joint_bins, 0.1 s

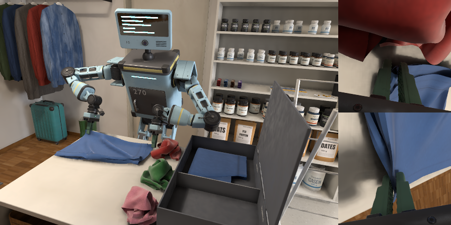R joints 103 71 -117 140 -146 65 -7, 364 -287 840, 41 2 -91, 91 3 41, 7. L joints 65 44 -78 138 28 -99 -5, 356 160 834, 40 3 -92, 92 2 40, 11. Torso joints 444. Base. Camera 1412 606 1467, -89 -30 -35, -33 94 4

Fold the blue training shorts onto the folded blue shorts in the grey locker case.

128 128 128 128 128 128 128 57 128 128 128 128 128 128 128 58 128 128 128 128
